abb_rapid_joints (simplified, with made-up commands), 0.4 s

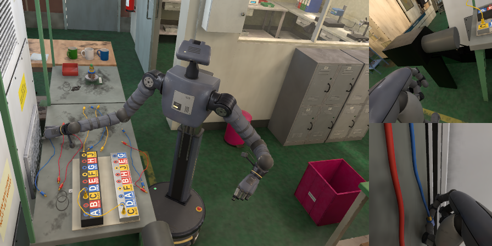R joints 7 27 26 71 -34 -47 8, 420 -731 0, -31 -70 -64, 86 -50 14, 2, tips 18 34 106, 22 57 108, 6 46 62, -10 43 56, -22 42 51. L joints -20 43 42 114 75 -76 -16, 398 461 153, 9 -19 -98, -98 17 -12, 36, tips 15 -12 111, 15 -82 112, 6 -43 74, -10 -40 66, -21 -39 60. Torso joints 783. Base. Camera 1509 534 1237, -78 -28 -55, -42 89 14
T_ROB_R: MoveAbsJ [6.7,27.4,25.5,70.8,-33.6,-47.5,8.1], v10, fine, tool0;
T_ROB_R: g_MoveTo 2.3;
T_ROB_R: Set_thumb [18.4,34.0,106.2];
T_ROB_R: Set_index [21.6,56.9,107.9];
T_ROB_R: Set_middle [6.4,45.6,62.0];
T_ROB_R: Set_ring [-10.1,42.7,55.7];
T_ROB_R: Set_little [-21.7,41.6,50.9];
T_ROB_L: MoveAbsJ [-20.2,43.4,41.9,113.7,74.7,-76.3,-15.6], v10, fine, tool0;
T_ROB_L: g_MoveTo 35.5;
T_ROB_L: Set_thumb [14.6,-12.0,111.4];
T_ROB_L: Set_index [15.1,-81.6,111.9];
T_ROB_L: Set_middle [5.8,-43.4,73.9];
T_ROB_L: Set_ring [-10.1,-40.5,65.8];
T_ROB_L: Set_little [-21.5,-39.2,59.6];
Set_torso [782.5];
Set_base [0.0,0.0,0.0];

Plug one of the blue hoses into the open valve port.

T_ROB_R: MoveAbsJ [4.2,27.2,27.0,80.1,-25.3,-52.7,2.5], v100, fine, tool0;
T_ROB_R: g_MoveTo 0.0;
T_ROB_R: Set_thumb [19.7,44.9,100.5];
T_ROB_R: Set_index [21.0,46.1,101.1];
T_ROB_R: Set_middle [6.4,45.6,62.9];
T_ROB_R: Set_ring [-10.7,42.4,56.0];
T_ROB_R: Set_little [-21.3,41.6,51.0];
T_ROB_L: MoveAbsJ [-20.3,43.3,42.0,113.7,74.7,-76.3,-15.7], v10, fine, tool0;
T_ROB_L: g_MoveTo 35.3;
T_ROB_L: Set_thumb [14.5,-11.9,111.3];
T_ROB_L: Set_index [14.7,-82.1,112.0];
T_ROB_L: Set_middle [5.8,-43.4,74.0];
T_ROB_L: Set_ring [-10.1,-40.5,66.0];
T_ROB_L: Set_little [-21.2,-39.2,59.6];
Set_base [-0.1,0.0,0.0];
